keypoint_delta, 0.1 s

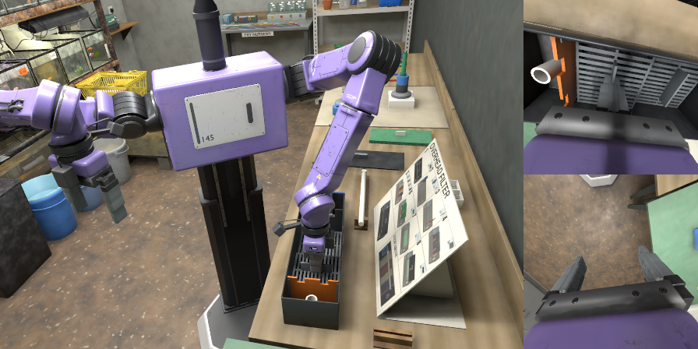R -356 413 582, 0 100 0, 91 0 -41, 94. L 69 733 703, 0 100 0, 21 0 98, 3. Base. Camera 791, -5 53 85, 100 10 0

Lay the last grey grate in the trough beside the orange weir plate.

R500500500 L500520501500500495501500504 B500500500
